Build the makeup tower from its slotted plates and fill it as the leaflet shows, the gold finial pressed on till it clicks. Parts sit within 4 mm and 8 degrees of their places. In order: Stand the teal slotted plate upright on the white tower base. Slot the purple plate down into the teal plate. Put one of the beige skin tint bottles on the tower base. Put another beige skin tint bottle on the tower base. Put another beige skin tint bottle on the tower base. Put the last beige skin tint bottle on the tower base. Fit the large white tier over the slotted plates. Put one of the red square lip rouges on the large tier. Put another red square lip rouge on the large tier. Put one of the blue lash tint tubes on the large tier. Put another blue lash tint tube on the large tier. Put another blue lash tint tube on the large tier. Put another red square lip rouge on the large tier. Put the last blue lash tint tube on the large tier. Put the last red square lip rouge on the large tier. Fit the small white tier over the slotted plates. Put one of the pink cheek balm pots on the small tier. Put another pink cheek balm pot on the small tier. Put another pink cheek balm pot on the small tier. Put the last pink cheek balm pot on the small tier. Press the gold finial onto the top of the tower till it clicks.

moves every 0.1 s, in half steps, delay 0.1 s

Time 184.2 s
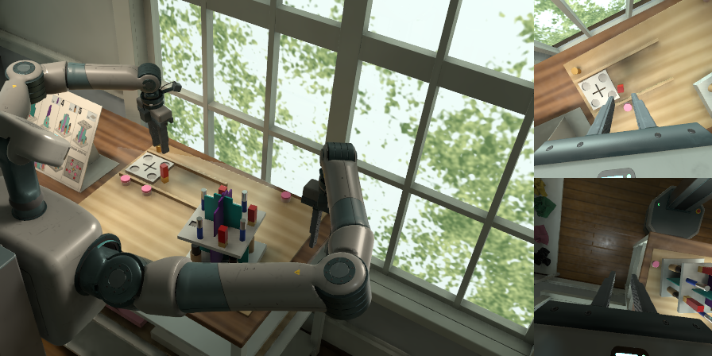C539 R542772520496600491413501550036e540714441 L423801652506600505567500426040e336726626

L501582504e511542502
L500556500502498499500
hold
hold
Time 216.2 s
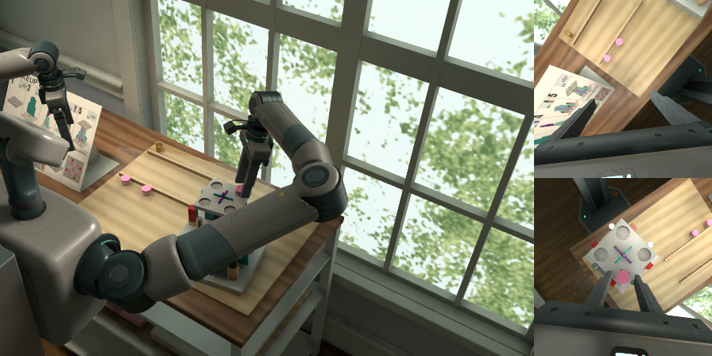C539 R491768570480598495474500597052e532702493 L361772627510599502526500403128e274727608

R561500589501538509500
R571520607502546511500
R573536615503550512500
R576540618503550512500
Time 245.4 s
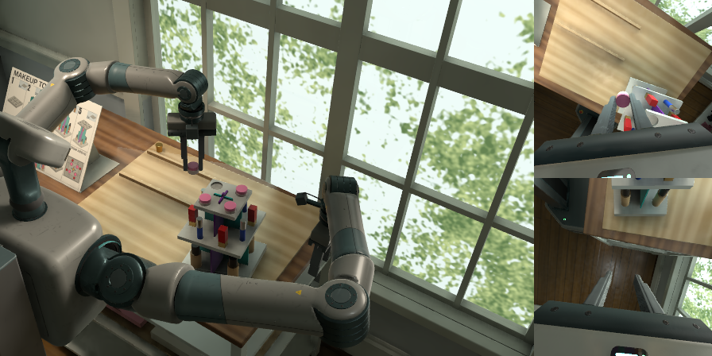C539 R542789521491600505550500586051e539723432 L457769591499600500599501512031e375716616

L582446422501478497500e591456435
L570472435501482497500
L548502454499486498500
L526524473
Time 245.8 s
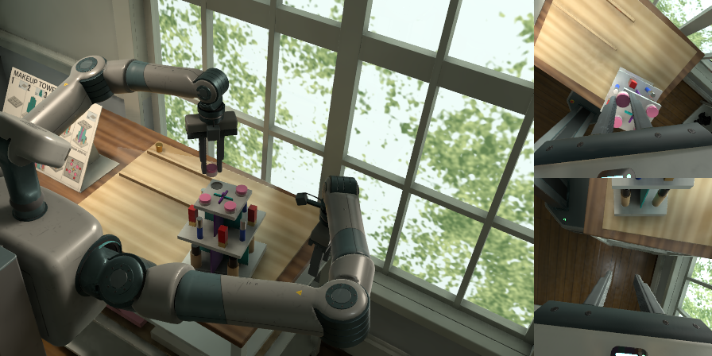C539 R542789520491600505550500586051e539723432 L471762579499600500597501523031e390709606

L509534489
L499532498
L497522499
hold
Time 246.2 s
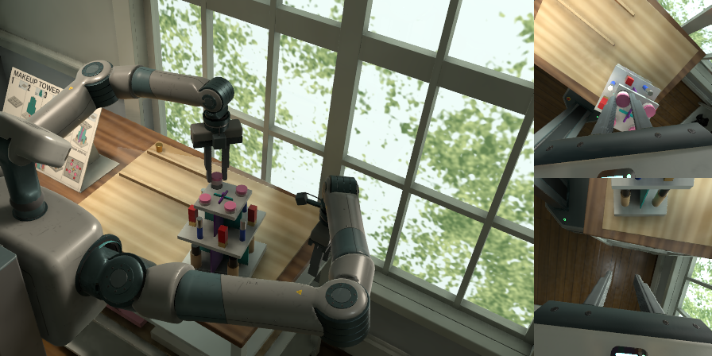C539 R542789521491600505550500586051e539723432 L473767577500600500597500526031e393711604

hold
L496500498
hold
hold
hold
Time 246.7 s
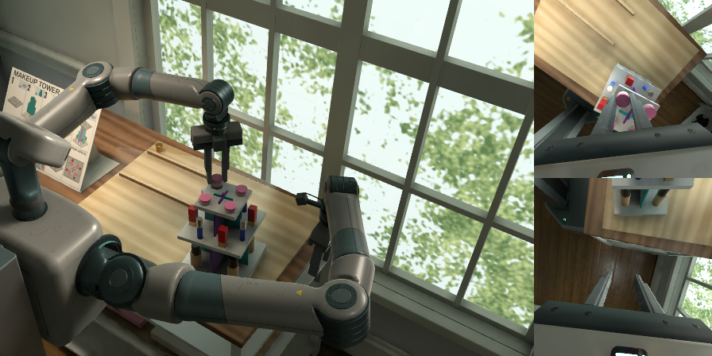C539 R542789521491599505550500586051e539723432 L473768577500600500597500526031e393712605

L497498499
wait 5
L496500498
L498504497
L498508497
L498510497
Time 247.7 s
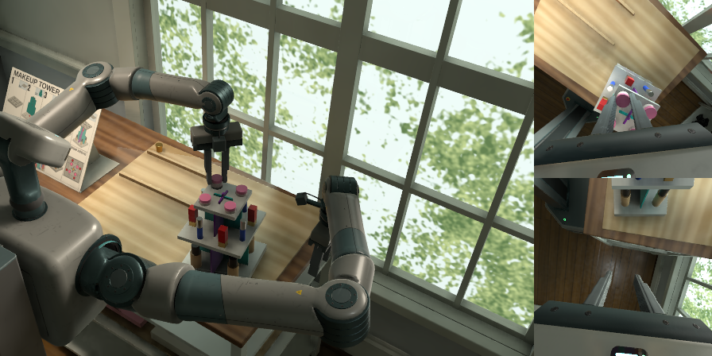C539 R542789521491600505550500586051e539723432 L473768577500600500597500526031e393712605

L498510497
L496510498
L497510499
hold
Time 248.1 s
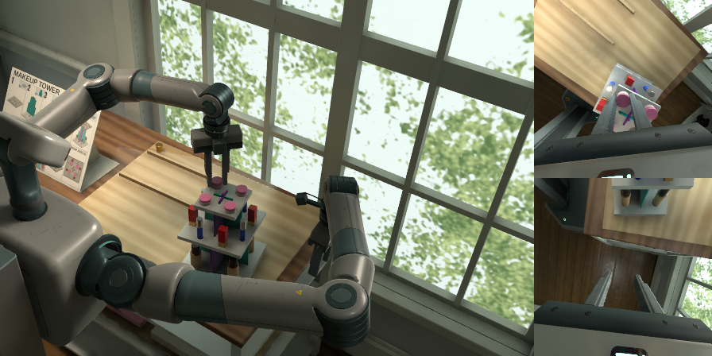C539 R542789521491600505550500586051e539723432 L473770576500600500597500526031e394713605

hold
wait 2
L497500499502500499521
hold
hold
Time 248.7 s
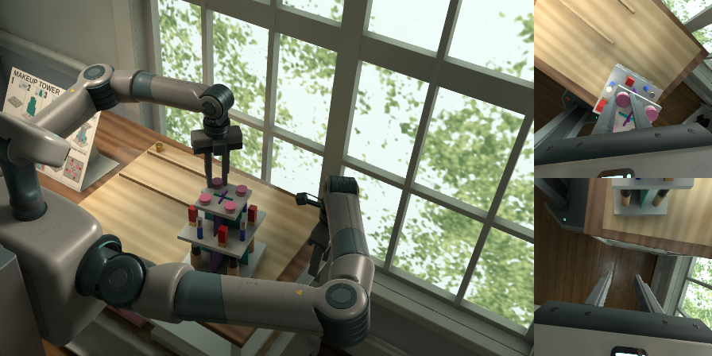C539 R542789521491600505550500586051e539723432 L473771576500600500597500526038e394714605

L497498499500500500500
L496490498
L496470498
L497442499
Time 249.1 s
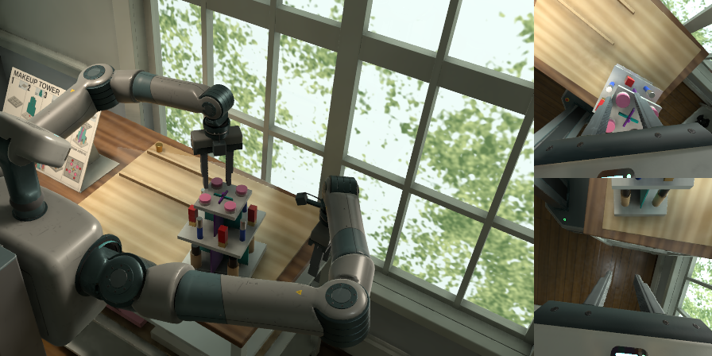C539 R542789521491600505550500586051e539723432 L473771576500600500597500526052e394714605

L497412499500504500500
L495390503503506501500e504436473
L487376516503512501500e492410469
L477378537504514499500e477408477
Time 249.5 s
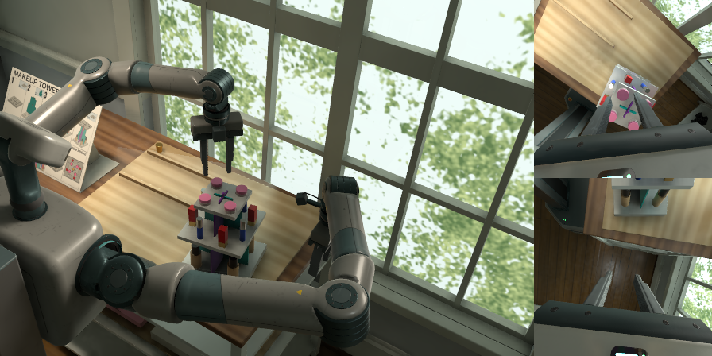C539 R542789521491600505550500586051e539723432 L473758577500600501597500524052e394708603

L458400571504516499500e456430498
L442432601504518499500e441448515
L430464623504516499500e426466530
L427482632504516499500
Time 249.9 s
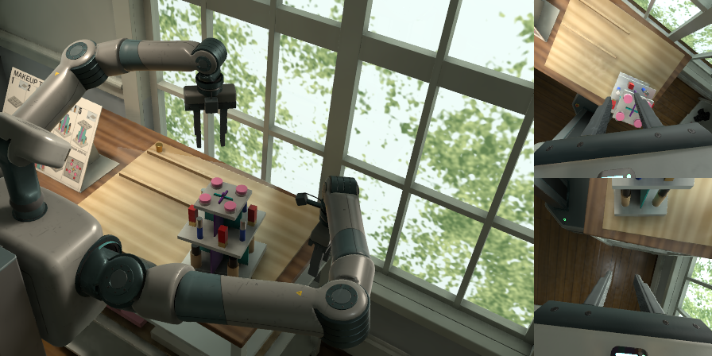C539 R542789521491599505550500586051e539723432 L467743588500600503599500515052e387695602

L427494632504516499500
L427496632506516501500
L427498632506514501500
L425498633506514501500e438516534
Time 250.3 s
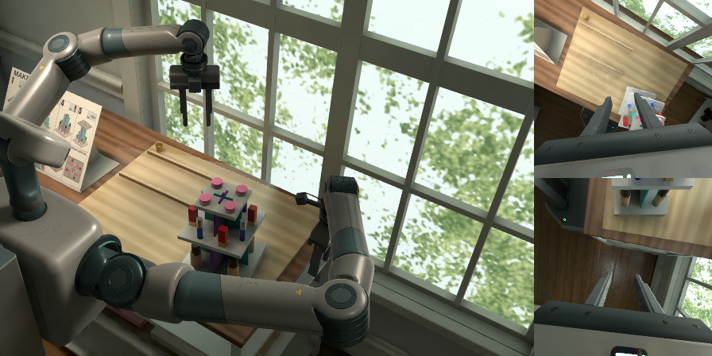C539 R542789521491599505550500586051e539723432 L456742609500600505600499506052e374694608

L425498633504514499500e439516531
L425498633504514499500e446514526
L425498633504514499500e451516523
L425500633506514501500e457516519
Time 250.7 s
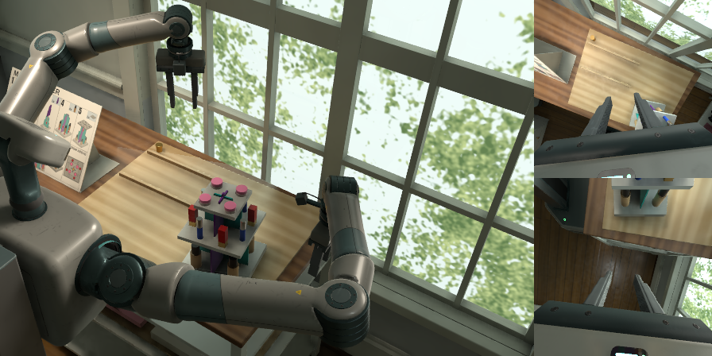C539 R542789521491600505550500586051e539723432 L445741630501600507600499498052e364696614

L427500632507516500500
L427498632507516500500
L427498632507516500500
L425498633504514499500
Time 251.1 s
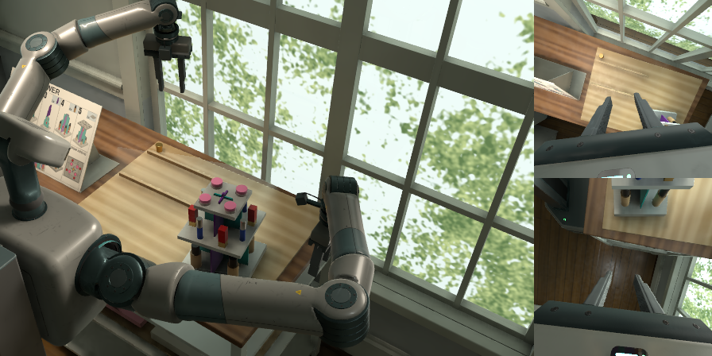C539 R542789521491600505550500586051e539723432 L434741652502600509599499490052e357699617

L425500633506514501500
L425502633504514499500
L426510631507516500500
L430524626507516500500
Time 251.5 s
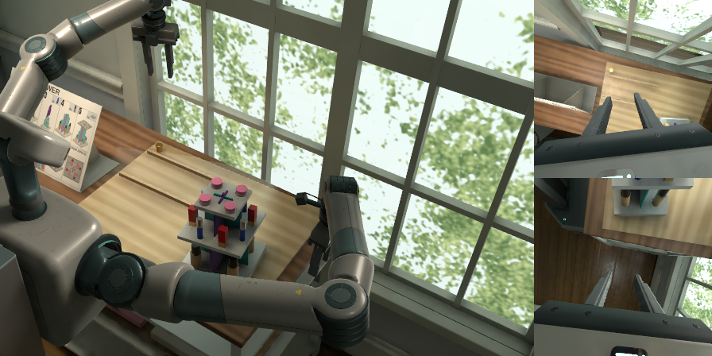C539 R542789521491600505550500586051e539723432 L423742673503599511598499482052e355701618

L437554611507518500500e519532507
L448586592507518500500e503548515
L465616564507518500500e474562522
L478634539506518498500e455582530
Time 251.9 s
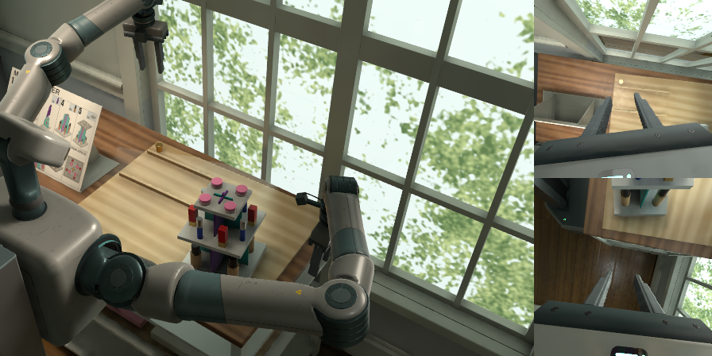C539 R542789521491600505550500586051e539723432 L414751690504599513596500472052e357706619

L488644518506516498500e446588531
L494646506505516497500e448588527
L498648501505514497500
L501648497505516497500
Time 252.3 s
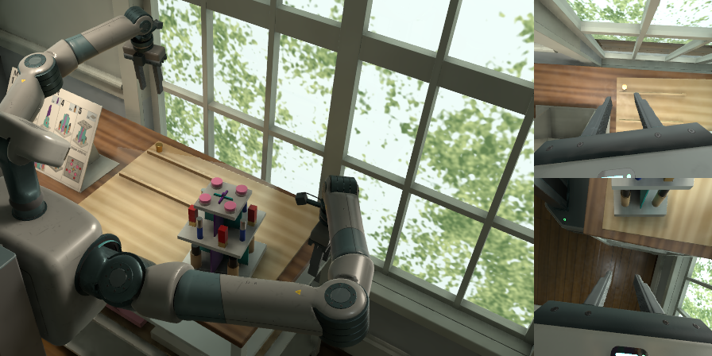C539 R542789521491600505550500586051e539723432 L412773694506599516593500464052e348718624

L501650497503514498500
L499648498503514498500
L499648498503514498500e486582504
L497644499503514498500e491576501
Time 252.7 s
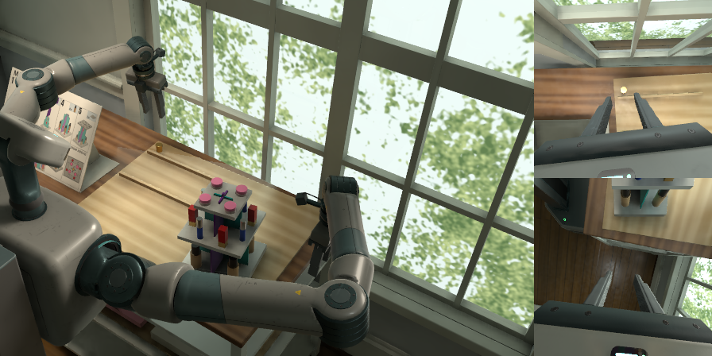C539 R542789521491599505550500586051e539723432 L412797694508598517590500456052e343732626

L498634501503512498500e502572499
L501618504503510498500e513564498
L503592505
L503568505
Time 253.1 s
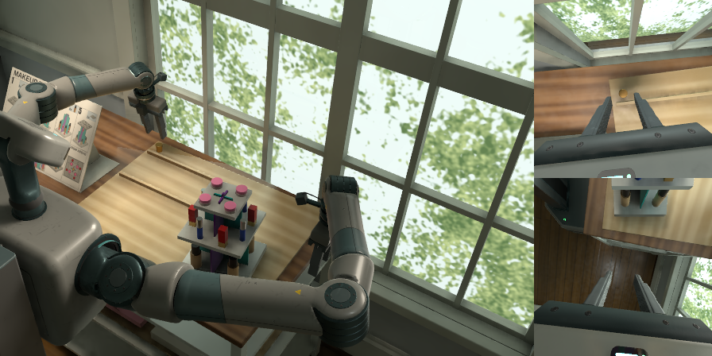C539 R542789521491600505550500586051e539723432 L413819695510598518587500451052e341743627

L502538503
hold
L497504499
hold
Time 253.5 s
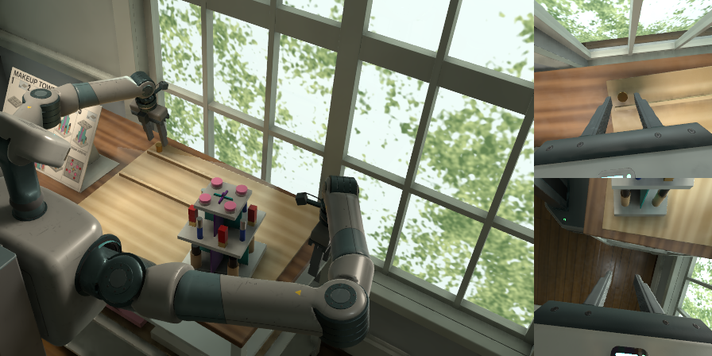C539 R542789521491600505550500586051e539723432 L413825696511598518586500450052e343748626

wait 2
L498514501500500500493
L499530503
L501542504
L501540504
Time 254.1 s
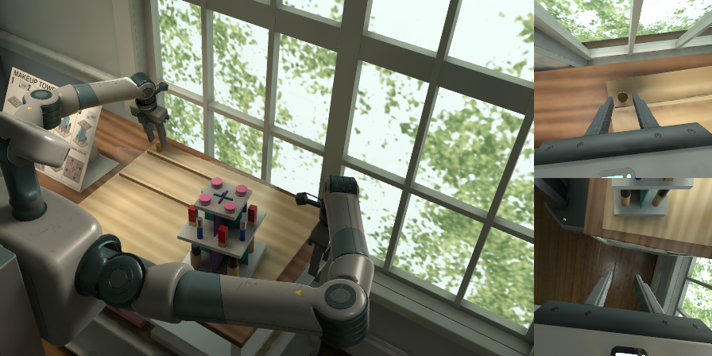C539 R542789521491600505550500586051e539723432 L413827696510598518586500450045e344749626

L501526504
L498514501
hold
hold
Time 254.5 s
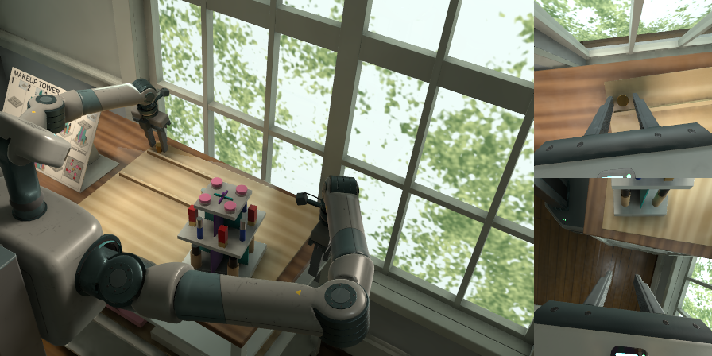C539 R542789521491600505550500586051e539723432 L414833697510598518586500450045e346752625

hold
L497498499500500500460
L497498499500500500460
L497498499500500500469
hold
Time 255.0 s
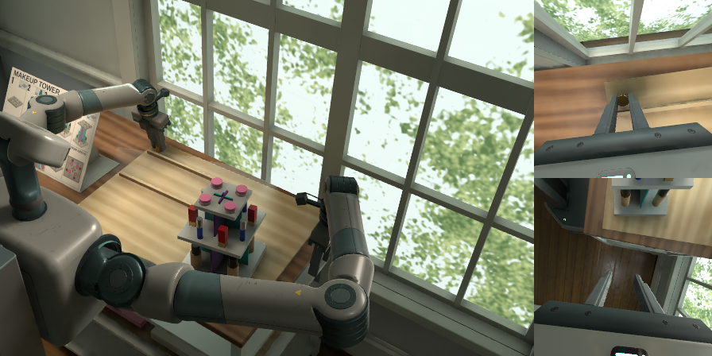C539 R542789521491600505550500586051e539723432 L414833697510598518586500450024e346752625

L496494498
L496474498
L497448499499502498500
L499416498499506498500
L499394498499514498500e496446505
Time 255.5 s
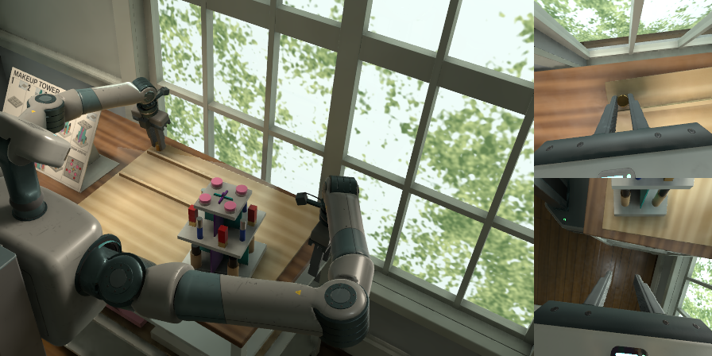C539 R542789521491600505550500586051e539723432 L414830697510598518586500450024e345751626

L498374497498522501500e497432502
L498360497500528500500
L499354496500532500500
L500352493500534500500
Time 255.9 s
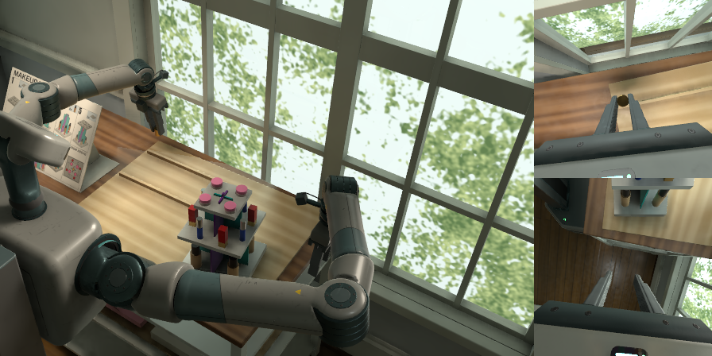C539 R542789521491600505550500586051e539723432 L414812697513598517581500441024e343741626

L505352482498536501500
L514358467500538500500e512430497
L526372442500540500500e501436494
L539392417500542500500e494444494
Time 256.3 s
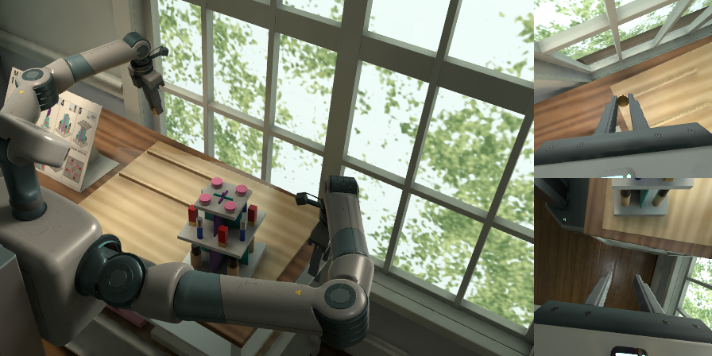C539 R542789521491600505550500586051e539723432 L415789695515598514568500427024e343730626

L548420394500542500500
L556444379498540501500
L561462371498536501500
L563470367497536499500
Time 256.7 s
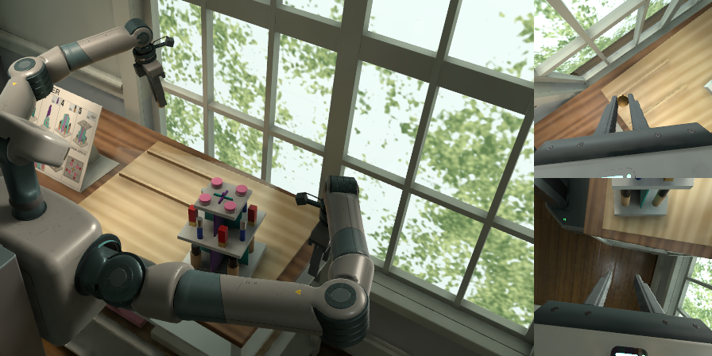C539 R542789521491600505550500586051e539723432 L422774680518598511550501413024e340722626

L564474364497534499500e511484495
L563476363499534498500
L563476363499534498500
L563476363499536498500
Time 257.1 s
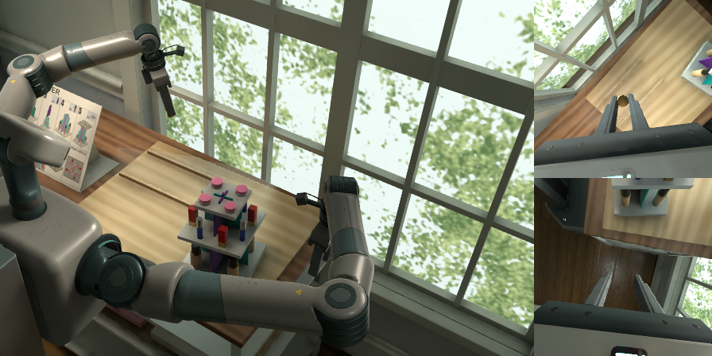C539 R542789521491600505550500586051e539723432 L433770660519598507533500406024e341720625

L562476365497536499500
L562476365498536501500
L562474365498534501500e559482487
L562474365500534500500e562480485
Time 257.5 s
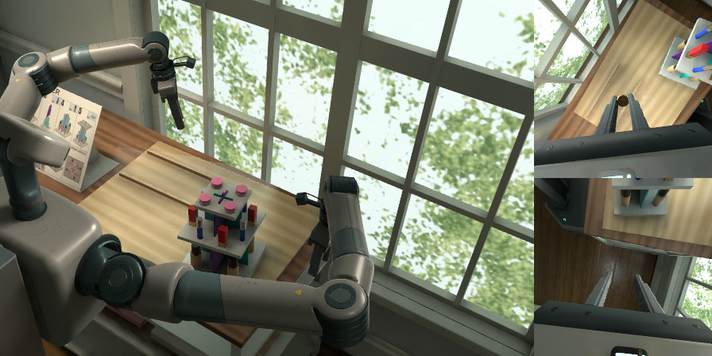C539 R542789521491600505550500586051e539723432 L443766638521598503514500401024e346718624

L562474365500534500500e567476482
L562474365499534498500
L562476365497534499500
L562476365497534499500
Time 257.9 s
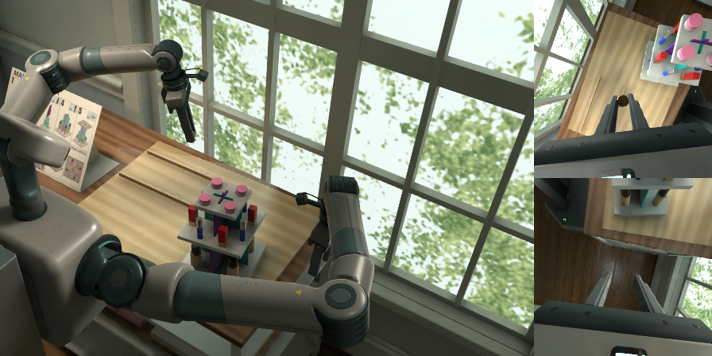C539 R542789521491600505550500586051e539723432 L453763617520598500495501400024e356714622

L561476364500536500500
L562476365500536500500
L562474365499534498500e592480458
L560474367499534498500e590480455
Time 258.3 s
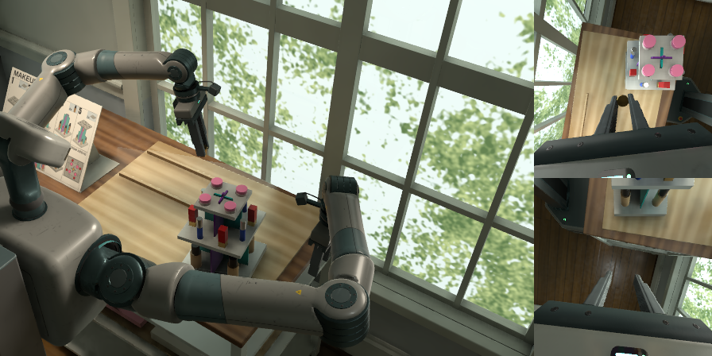C539 R542789521491600505550500586051e539723432 L464759596520598495476500403024e369712617

L559474368499534498500e591478449
L557480372499532498500e590486448
L548498391500528500500e577498454
L536520416500522500500e562514466
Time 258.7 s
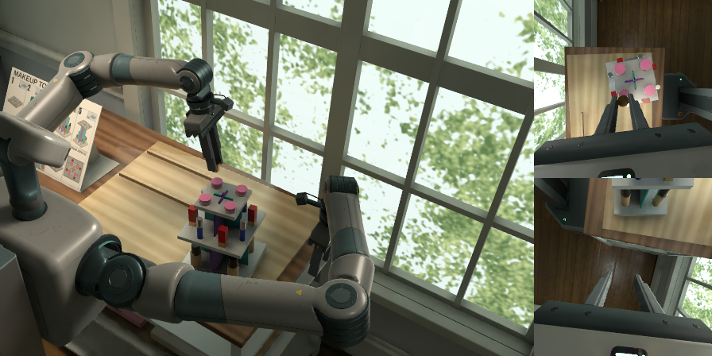C539 R542789521491600505550500586051e539723432 L474756575519598491459500409024e383708610

L520534451e537522483
L508540476499506498500
L500536493
L496528498
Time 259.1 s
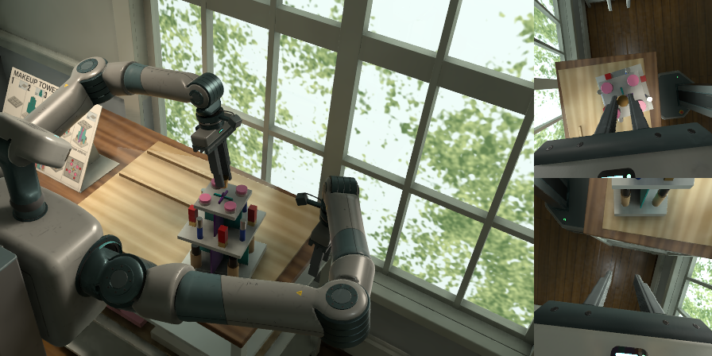C539 R542789521491599505550500586051e539723432 L479760564517598490450500413024e391710606

L497518499
hold
hold
hold
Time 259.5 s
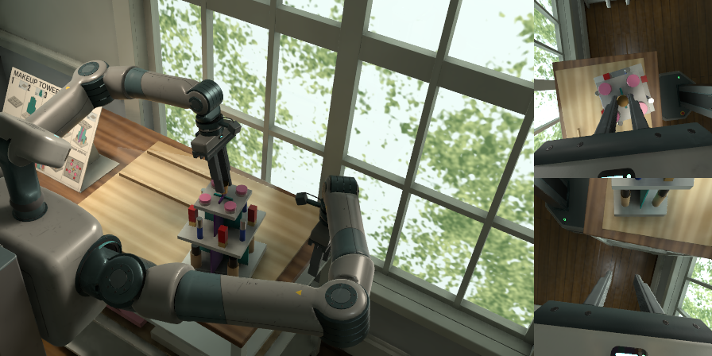C539 R542789521491600505550500586051e539723432 L479764564518598489450500413024e390713606

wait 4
L496500498
L494504499
L494508499
L496510501
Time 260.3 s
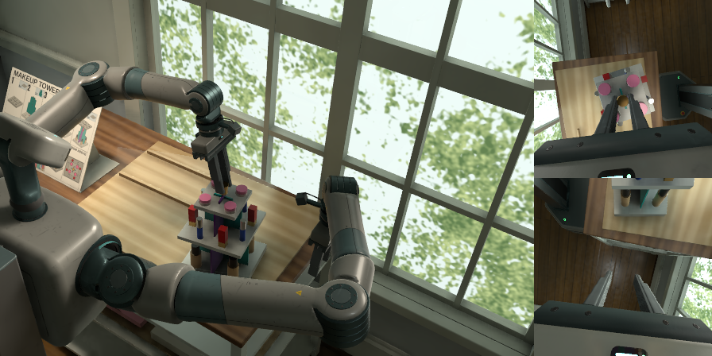C539 R542789521491599505550500586051e539723432 L479764564518598489450500413024e391713607

L496512501
L497512499
hold
L496504498
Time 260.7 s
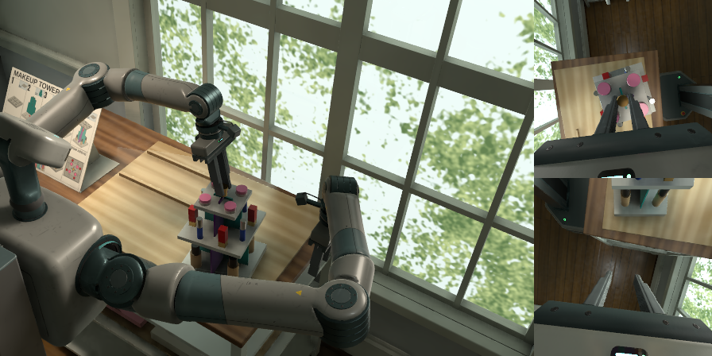C539 R542789521491600505550500586051e539723432 L479766564518598489450500413024e390714607

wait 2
L497498499
hold
L497500499
L497504499
L497510499
L497516499
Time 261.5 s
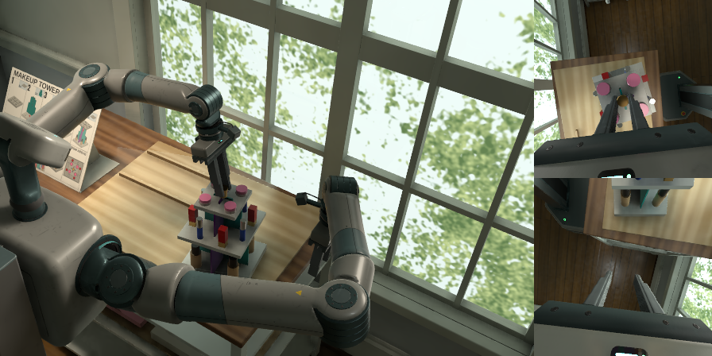C539 R542789521491600505550500586051e539723432 L479767564518598489450500413024e390715607

L497522499
hold
hold
hold
